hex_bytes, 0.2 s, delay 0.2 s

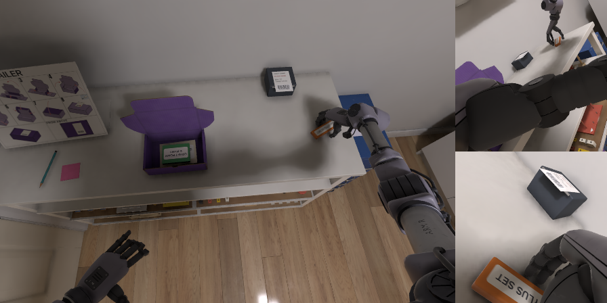R 420 824 487, -1 100 0, -52 0 85, 62, tips 15 9 124, 24 85 125, 5 86 125, -14 86 122, -36 83 111. L -259 692 -27, 15 97 21, -55 26 -80, 77, tips 120 4 40, 24 -89 123, 5 -87 120, -14 -84 117, -42 -112 96. Base. Camera 1662, 0 91 42, 100 0 0

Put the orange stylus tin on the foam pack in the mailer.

8008008008008008005AA80080080080080080080080080080080080080080080080080080080080080034E800800800800800800800800800800800800800800800800800800
